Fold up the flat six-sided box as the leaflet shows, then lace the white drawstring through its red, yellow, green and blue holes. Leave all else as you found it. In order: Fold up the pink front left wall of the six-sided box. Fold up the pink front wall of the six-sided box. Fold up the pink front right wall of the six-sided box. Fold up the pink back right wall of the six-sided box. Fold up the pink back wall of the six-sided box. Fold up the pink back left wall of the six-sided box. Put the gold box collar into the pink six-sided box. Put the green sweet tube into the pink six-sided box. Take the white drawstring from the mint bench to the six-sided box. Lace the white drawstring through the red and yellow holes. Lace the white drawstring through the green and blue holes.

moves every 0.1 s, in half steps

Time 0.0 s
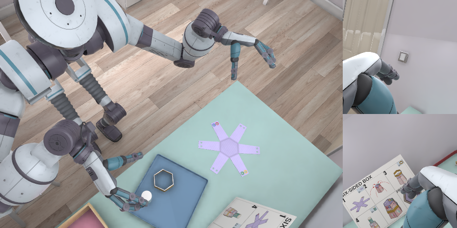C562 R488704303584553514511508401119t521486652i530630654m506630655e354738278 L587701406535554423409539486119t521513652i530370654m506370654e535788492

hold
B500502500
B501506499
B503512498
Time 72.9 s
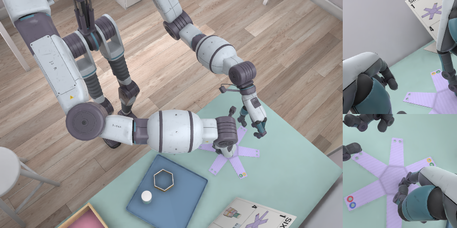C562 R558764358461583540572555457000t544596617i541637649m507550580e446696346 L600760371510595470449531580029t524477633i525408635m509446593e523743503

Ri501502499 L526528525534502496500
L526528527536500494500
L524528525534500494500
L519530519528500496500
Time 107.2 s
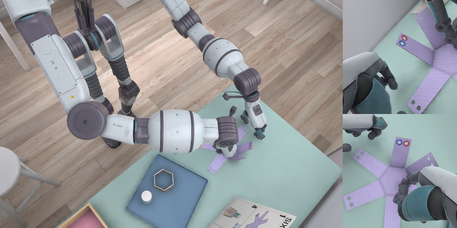C562 R559764358460582540572556458000t544596617i540636650m507550580e446697347 L606774379515599500452507587029t524476633i525407635m509446593e532738501

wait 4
Ri501510496
R500510500
Ri501510495
hold
hold
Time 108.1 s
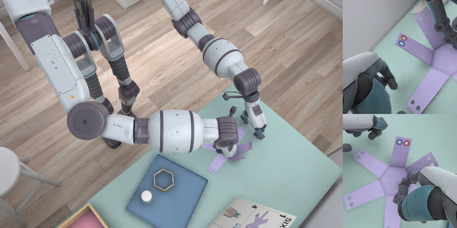C562 R558764358460582540572556458000t544596617i540636649m507550580e446697347 L606774379515599500452507587029t524476633i525407635m509446593e532738501

L504512494
Ri501508497 L505522490500502500500
L506522492
L504514496
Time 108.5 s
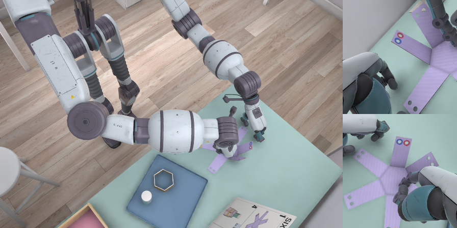C562 R559764358460582540572556458000t544596617i540637649m507550580e446697347 L607777378515599500453507588029t524476633i525407635m509446593e532738500

L502508498
hold
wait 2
L502506500
Ri501507498 L502510500
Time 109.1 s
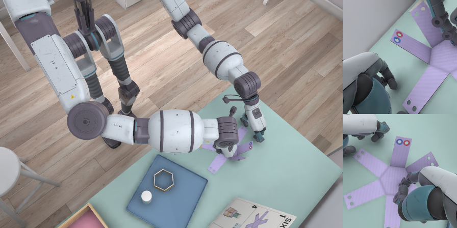C562 R559764358460582540572556458000t544596617i540637649m507550580e446697347 L607778378515599500453507588029t524476633i525407635m509446593e532738499

L502502500
Ri501506497
Ri501509496
Ri501509496
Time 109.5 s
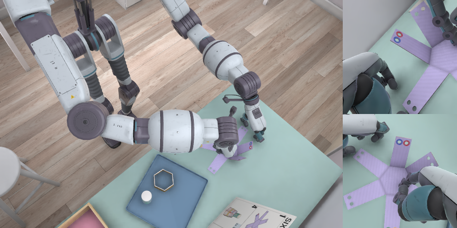C562 R559764358460582540572556458000t544596617i540637650m507550580e446697347 L607778378515599500453507588029t524476633i525407635m509446593e532738499

Ri501507497
Ri501509496
Ri501509495 L502502498
Ri501508496 L500502496
L498502492
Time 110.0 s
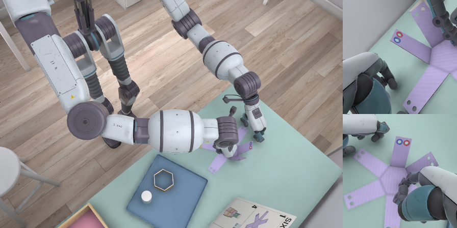C562 R559764358460582540572556458000t544596617i540637649m507550580e446697347 L607778378515599500453507588029t524476633i525407635m509446593e532738499

Ri500506497 L495504490
L493504490
L493504490
L493504490
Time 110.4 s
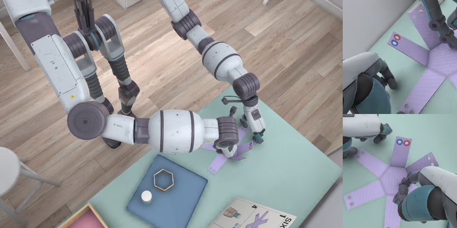C562 R559764358460582540572556458000t544596617i540637649m507550580e446697347 L605778376515599500453507588029t522476633i525407635m509446593e532738498

Ri501506498 L502502502t502500500
Ri501505498 Lt503500500
Lt503500500
hold
hold
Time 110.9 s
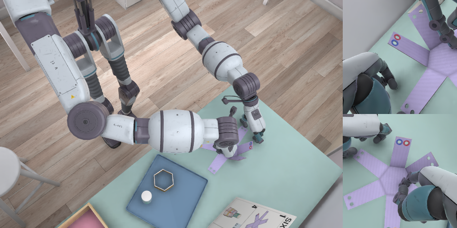C562 R559764358460582540572556458000t544596617i540637649m507550580e446697347 L606778376515599500453507588029t524476633i525407635m509446593e532738498

hold
L498504494
L496504492502502500500t503500500
Ri501505499 L496502492t503500499
L496502492500500500500
